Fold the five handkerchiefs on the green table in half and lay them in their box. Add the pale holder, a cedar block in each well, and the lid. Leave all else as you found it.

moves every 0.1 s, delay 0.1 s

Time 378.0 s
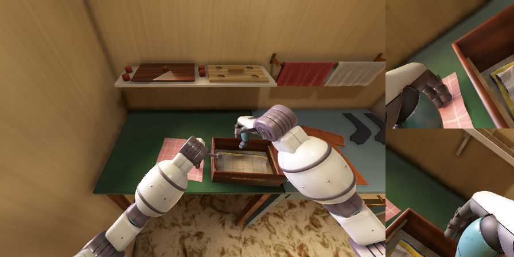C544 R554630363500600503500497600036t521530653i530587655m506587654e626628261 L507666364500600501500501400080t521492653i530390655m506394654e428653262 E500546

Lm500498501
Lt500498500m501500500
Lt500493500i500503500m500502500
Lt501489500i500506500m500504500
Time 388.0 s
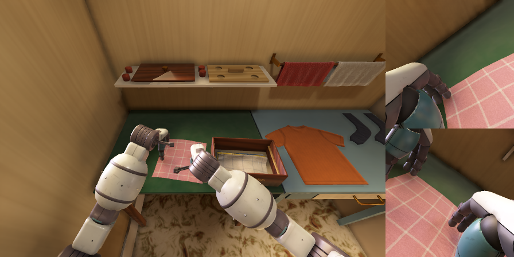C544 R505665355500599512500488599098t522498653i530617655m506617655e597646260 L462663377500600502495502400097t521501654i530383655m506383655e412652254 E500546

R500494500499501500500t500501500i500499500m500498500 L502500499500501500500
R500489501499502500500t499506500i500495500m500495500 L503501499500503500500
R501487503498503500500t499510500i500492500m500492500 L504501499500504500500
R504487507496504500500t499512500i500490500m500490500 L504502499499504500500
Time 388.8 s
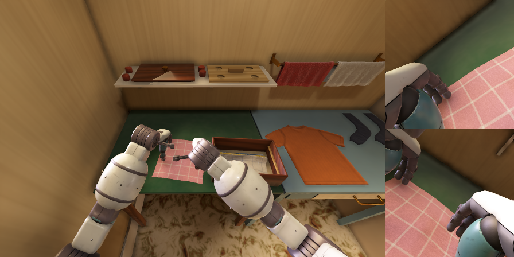C544 R507658359500600505508495600068t521513653i530602655m506602655e592646265 L464664376500600501488501401097t521501654i530383655m506383655e411651255 E500546

R504499507498503500500t500509500i500489500m500489500 L502507499
R502501503499501500500t500509500i500494500m500490500
R501500501t500509500i500494500m500495500
Rt501500500 L500501500
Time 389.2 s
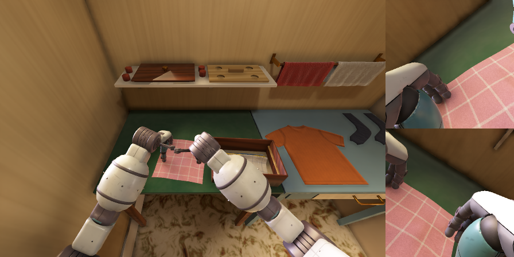C544 R509657362500600501513499599044t521525653i530589655m506589655e590646268 L465666376500600501487501401097t521501654i530383655m506383654e412651254 E500546

Rt501507499i500490499m500496499
Rt500501500i500498500m500498500
Rt500502500i500498500 Lt500498500i500502500m500503500
Rt499500500i500503500 L500501502t500499500i500501500m500501500
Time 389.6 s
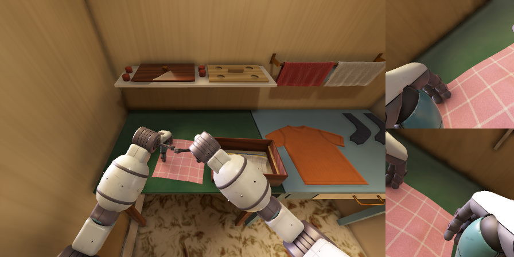C544 R509657362500600501513498599031t522531653i530582654m506584654e590646268 L465666376500600501487501401097t521501654i530383655m506383654e412651254 E500546

L500501503t500492501i500504500m500504500
L500501503t500500499i500501499m500503500
L500501502t500498499i500503499m500503500
Lt500499499i500502500
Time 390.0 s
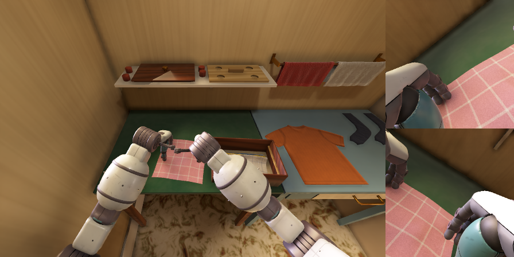C544 R509657362500600502513498599033t521531653i530584654m506585655e590646268 L465666376500600501487501401090t521497654i530387655m506386654e412651254 E500546

L500501501t500491501i500507501m500505500
Lt500499500i500501500m500501500
Li500499500
hold
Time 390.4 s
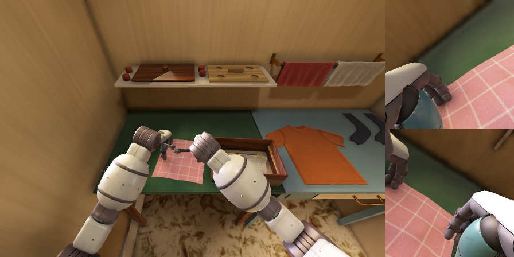C544 R509657362500600502513498599033t521531653i530584654m506585655e590646268 L465666377500600501487501401083t521494654i530391655m506389654e412651255 E500546

Lm499500501
hold
L500501500
L500502500500500500500
Lm500499500
hold
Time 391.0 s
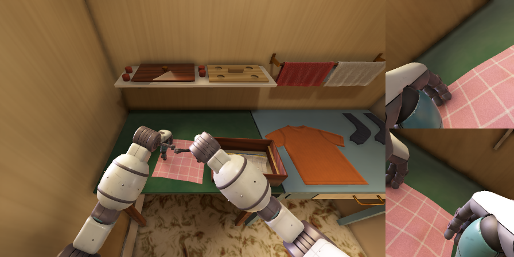C544 R509657362500600502513498599033t521531653i530584654m506585655e590646268 L465666377500600502487501401086t521496653i530388655m505389655e412651255 E500546

L500502500500500499500
hold
hold
Lm500499501
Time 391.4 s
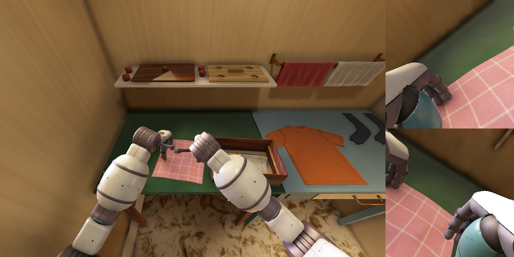C544 R509657362500600502513498599033t521531653i530584654m506585655e590646268 L465666377500600502487502401086t521496653i530388655m506389654e412651254 E500546

Lt500497500i500503500m500503500
Lt500494500m500502500
Lt501485500i500508500m500505499
Lt501476499i500513500m500508499
Lt501480500m500508500
Lt500505500i500496500m500499501
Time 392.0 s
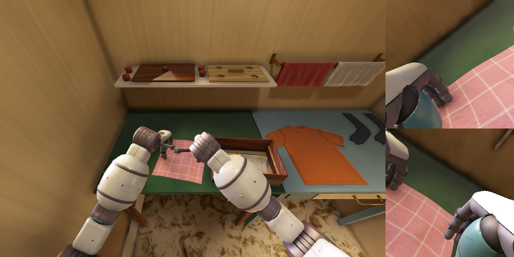C544 R509657362500600502513498599033t521531653i530584654m506585655e590646268 L465666377500600501487501401070t521486653i530397655m506394654e412651254 E500546

Lt500510501i500496500m500500501
Lt500515500i500494500m500498500
Lt500512500i500499500
hold
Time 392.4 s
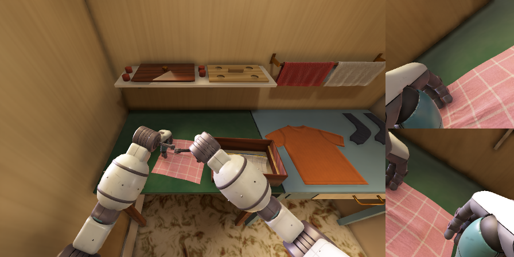C544 R509657362500600502513498599033t521531653i530584654m506585655e590646268 L465666377501600501487501401069t521485653i530396655m505396654e412651255 E500546

Lt500507500
hold
Lt500498500i500501500m500501500
Lt500490500i500504500m500502500
Lt501483500i500508500m500504500
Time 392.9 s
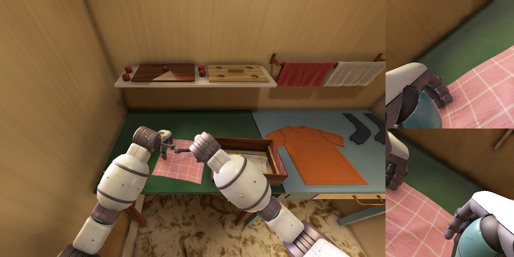C544 R509657362500600502513498599033t521531653i530584654m506585655e590646268 L465666377501600501487501401077t521493653i530396655m505396654e412651254 E500546

Lt501481499i500510499m500506499
Lt501486499i500507499m500505500
Li500504499m500506500
Lt500497500i500502500m500505500
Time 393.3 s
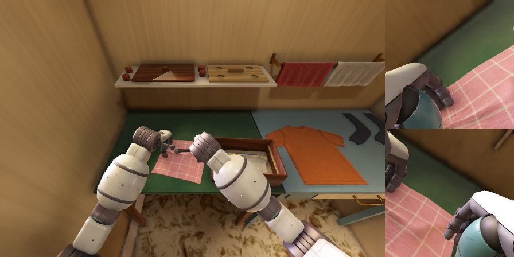C544 R509657362500600502513498599033t521531653i530584654m506585655e590646268 L465666377501600501487501401055t522479653i530406654m506401654e412651255 E500546

Lt500499500m500504500
Lm500503500
hold
hold
L499498501
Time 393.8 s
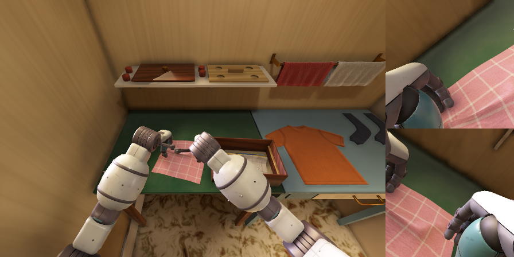C544 R509657362500600502513498599033t521531653i530584654m506585655e590646268 L465666377501600501487501401050t522478653i530407654m506407654e412651255 E500546

L499495500i500501500
L499495498t500495500i500503500m500502500
L500497494t500491499i500506500m500504500
L499499492t500501501i500499501m500500501
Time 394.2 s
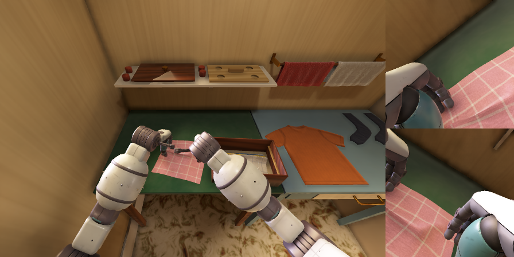C544 R509657362500600501513498599033t521531653i530584654m506585655e590646268 L465665376501600502487502401046t522475653i530409654m506408654e412651254 E500546

L499500491t500500501i500501501m500502501
L498501491t500498500i500504500m500504500
L499501492t500495500m500505500
L499500495t500495500i500506500m500505500
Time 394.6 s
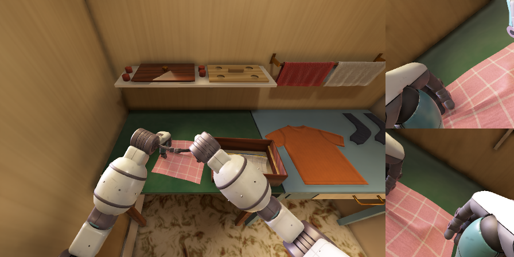C544 R509657362500600501513498599033t521531653i530584654m506585655e590646268 L465665373501600502487502401039t522472653i530413655m506412654e411652251 E500546

Lt500496500i500505500m500505500
L500500500t500496500m500505500
Lt500498499m500501499
L500502500t500490498i500507498m500503499
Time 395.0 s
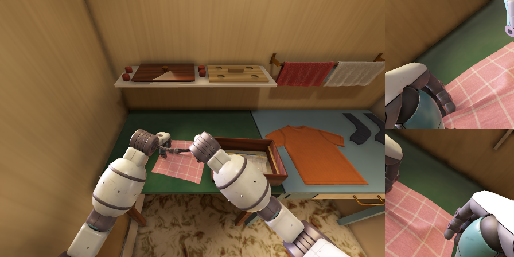C544 R509657362500600502513498599033t521531653i530584654m506585655e590646268 L465664372501600502487502401028t522467653i530419655m506418654e410652250 E500546

L500504500t499499500i501500500m500501500
L500505500t500497500i500502500m500502500
L500504500t500504501i500497501m500500501
L500503500t500502501
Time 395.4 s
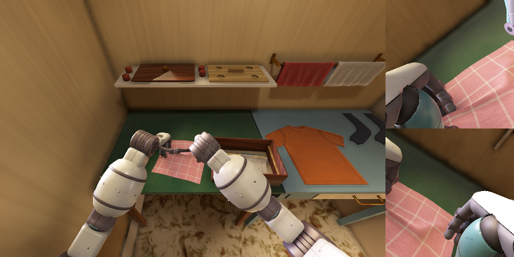C544 R509657362500600502513498599033t521531653i530584654m506585655e590646268 L465666372501600502487502401023t522463653i530421654m506419654e410652250 E500546

Li500498500
Lt500502501
Lt500503501
hold
Lt500498500i500503500m500504500
L500502501501500500500t500496500i500504500m500505500
Li500504500m500506500
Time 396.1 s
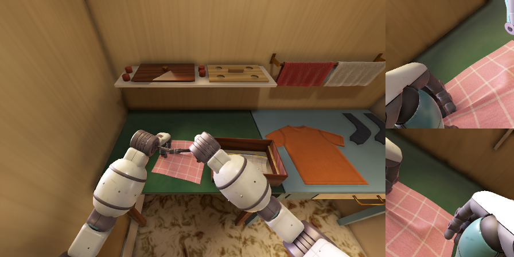C544 R509657362500600501513498599033t521531653i530584654m506585655e590646268 L465666372501600502487502401023t522463653i530419654m506420655e410652250 E500546

Lt500495500i500504500m500506500
Lt500494500i500504501m500506500
Li500504500m500506499
Lt500493500i500505500m500506500
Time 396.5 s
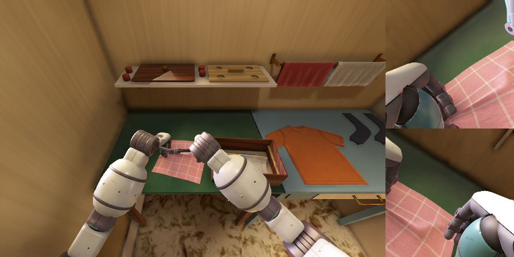C544 R509657362500600502513498599033t521531653i530584654m506585655e590646268 L465666372501600502487502401015t522461654i530425655m506427655e410652250 E500546

Lt500492499i500507500m500505500
Lt500491499m500505500
Lt500492499i500506500m500506500
Lt500493499i500507499
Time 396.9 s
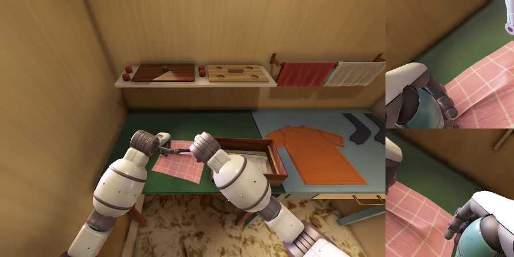C544 R509657362500600502513498599033t521531653i530584654m506585655e590646268 L465666372501600502487502401002t521455654i530431655m506434655e410652250 E500546

Lt500492499i500508499m500504500
Lt500492498i500506498m500503499
Lt501481494i499512496m501507497
Lt503471489i499518493m501510495
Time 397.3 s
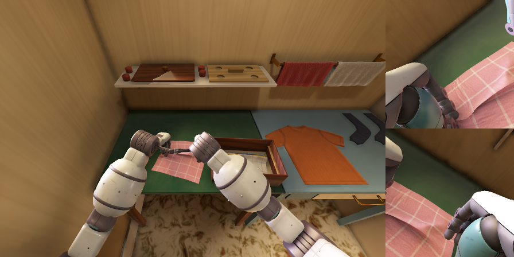C544 R509657362500600502513498599033t521531653i530584654m506585655e590646268 L465666372501600502487502401000t521455655i530435656m505437656e410652250 E500546

Lt503469487i498520491m501511494
Lt503470488
Li495515493
Li494508496
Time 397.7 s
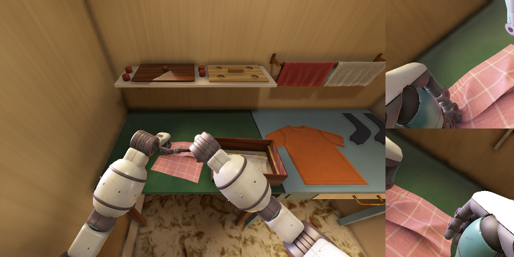C544 R509657362500600502513498599033t521531653i530584654m506585655e590646268 L465666372501600503487503401000t521447652i535445652m505439654e410652250 E500546

hold
Li495514493
Lt504480491
Li499518492
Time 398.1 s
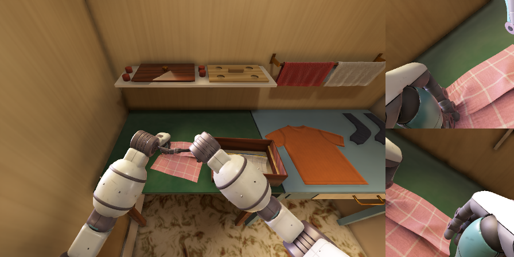C544 R509657362500600502513498599033t521531653i530584654m506585655e590646268 L465666372500600503487503401000t520443651i530437655m504438655e410652250 E500546

hold
hold
Li494510496
Li494508496
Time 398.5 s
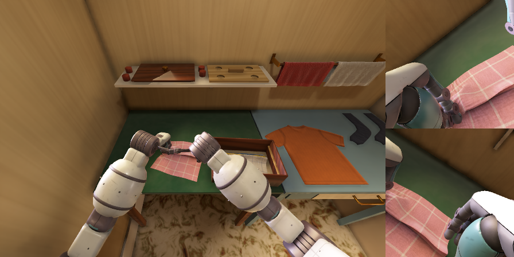C544 R509657362500600502513498599033t521531653i530584654m506585655e590646268 L465666372500600503487503401000t520440650i535445652m505438655e410652250 E500546

L500501500i495510495
L500498500t506484493i497513494
L500495500
L500492500
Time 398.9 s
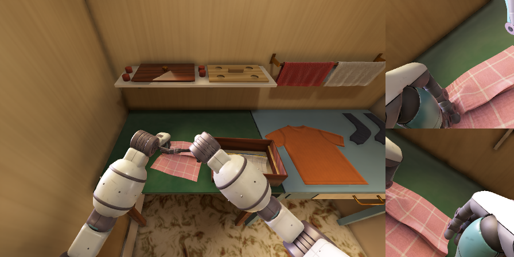C544 R509657362500600502513498599033t521531653i530584654m506585655e590646268 L465666372500600503487503401000t518439650i531442653m505438655e410652250 E500546

L500491500i501514494
L500491499i502513494
L500492499
L499492498499500500500
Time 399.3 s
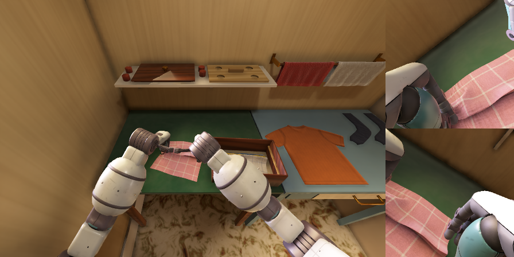C544 R509657362500600502513498599033t521531653i530584654m506585655e590646268 L465662372501600503487503401000t516440650i528442653m504436656e410652251 E500546

L499492498t504509504i499493502m502499499
hold
Lt503510503m501499499
Lt503509502i500497501m500501499
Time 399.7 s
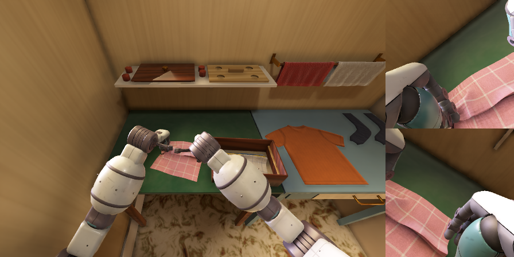C544 R509657362500600502513498599033t521531653i530584654m506585655e590646268 L464659371501600502487502401000t518439650i531440654m505434656e410651252 E500546

Lt503509502i501497501
Lt502509502m500501499
Lt502507502m500501500
Lt501507502i502496502m499500500
R500503501500501500500m500499500 L500499500500502500500t501508501i502495502
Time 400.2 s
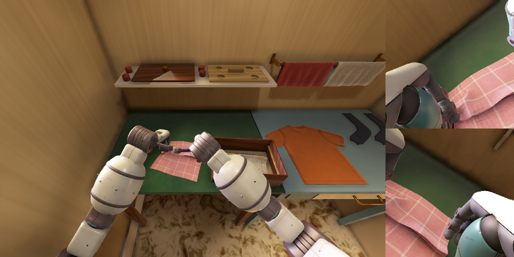C544 R509657362500600502513498599033t521531653i530584654m506585655e590646268 L464659371501600502487502401000t517440649i531441653m505435655e410651252 E500546

R499507501500503500500t500504500i500498500m500498500 L500499500500504500500m499499500
R498510501500504500500t500500501i499500500m500499500e497502499 L500498500500505500500t500508502i502494502
R498511501500504500500m500501500 L500498500500505500500t500506502
R499511501t500499500i500501500m500501500
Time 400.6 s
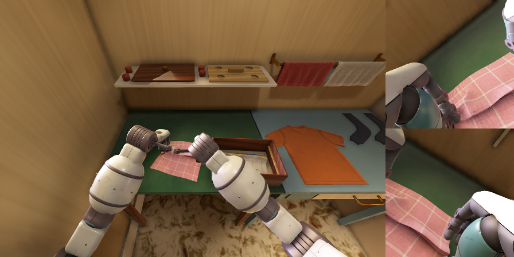C544 R508660362500600501516499599030t521533653i530584654m506583655e589646267 L464659371501600502483502402000t516443648i532441654m503434656e408651253 E500546

R499511500500502500500 L500498500500502500500t501498499i500501499m501502499
R500511500 Lt503487496i498509496m501505497
R500511500500501500500 L499498500500501500500t505478492i497515493m502509496
R500510500 L500499500500501500500t504483494i498510495m501507496
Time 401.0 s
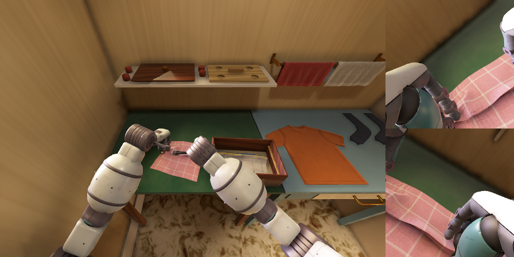C544 R508664362500600501519499598032t521532653i530584654m506584655e588647266 L464658371500600502479502402000t517445649i533438654m504435655e407650253 E500546

Lt502493498i498504498m501504498
L500500500t501502501i498497501m501502499
Lt500508503i499494503m501500501
Lt500507502
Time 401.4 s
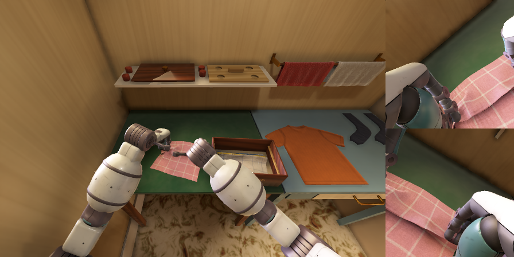C544 R508666362500600501520499598032t521532653i530584654m506584655e588648265 L464658371500600502478502402000t518440648i533440653m504435655e407650254 E500546

hold
R499501500501500500500 Lt500505501
Rt500499501
R500502499501500500500
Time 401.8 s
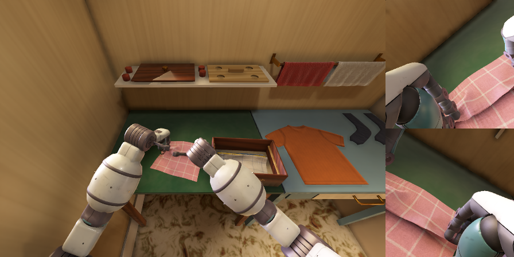C544 R508666362500600502520498598032t521532653i530584654m506584655e588648265 L464658371500600502478502402000t518446650i533435656m504435656e407650253 E500546

Lm500500499
Rt501499500 Lt501492498i499507497m500503498
Lt502482493i498513494m501506496
Lt502481493i498513494m501507497
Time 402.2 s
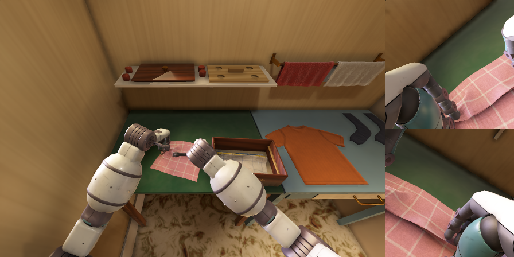C544 R508666362500600502520498598031t521532654i530584654m506584655e588648265 L464658371500600502478502402000t518446650i533437655m504435655e407650254 E500546

R500502501t501504500i500497500m500496500 Lt501491496i498506497m501504498
Rt500505500i500496500m500495500 Lt501500500i498499501m500502500
R500502502i500496500m500495500 Lt500506502i498495502m501500500
R500502503t500506500i500496500m500495500 Li499496501m500501500
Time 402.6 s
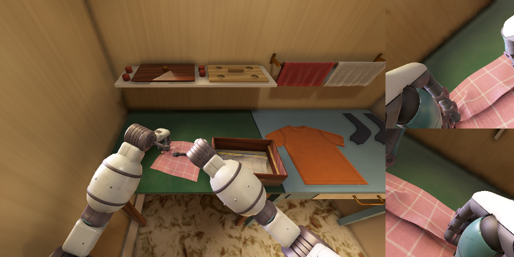C544 R508666363500600502520498598029t521533654i530582654m506581655e588648265 L464658371500600502478502402000t517443649i533440654m504435655e407650254 E500546

R501502504t501506500i500496500m500495500 Lt501504501i500497501m500501500
R501503503t501506500i500496500m500495500 Lm500501500
R501503502t501507499i500495500m500494500
Rt500508499i500495500m500495500 Lt500501500
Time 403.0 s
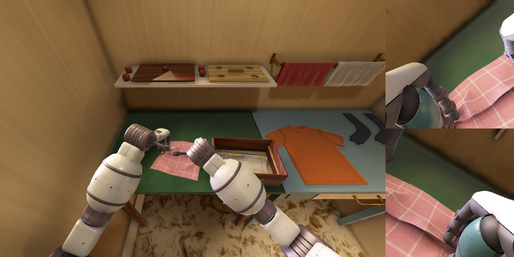C544 R508666364500600502520498598019t521536654i530577654m506575655e588648266 L464658371500600502478502402000t518447650i532436655m504435656e407650254 E500546

Rt500508499i500495500m500494500
Ri500495500m500494500 Li500501499
Rt500506500i500495500m500494500 Lm500501499
Rt500506500i500495500m500494500
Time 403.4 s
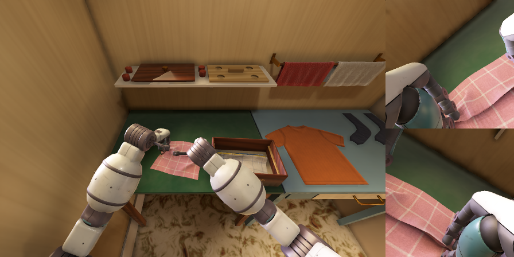C544 R508666364500600502520498598007t521542654i530571655m506568655e588648266 L464658371500600502478502402000t518447650i532436655m504435656e407650254 E500546

Rt500507499i500495500m500494499 Lt500499500
Rt500508499i500495500 Lt500499501m501501500
Rt501509499i500494499 Li499501500
Rt501505499i500496499m500498499 Lm501501499
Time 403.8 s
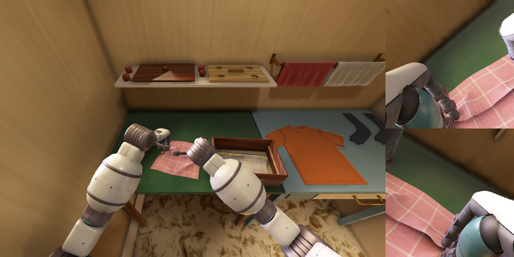C544 R508666364500600502520498598000t521544654i530567655m506563655e588648266 L464658371500600502478502402000t518447650i532436655m504435655e407650254 E500546

Rt502515495i499491497m501494498 Li499502500
Rt503525491i499486494m501491496
R500503501t503531488i499482492m501489495
hold
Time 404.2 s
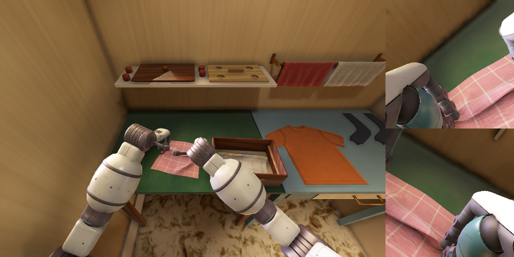C544 R508666364500600502520498598000t521547654i530564655m506561655e588648266 L464658371500600502478502402000t518447651i532436656m505435655e407650254 E500546

hold
hold
hold
Lm500502499
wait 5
Li499502499
hold
Lm501502499
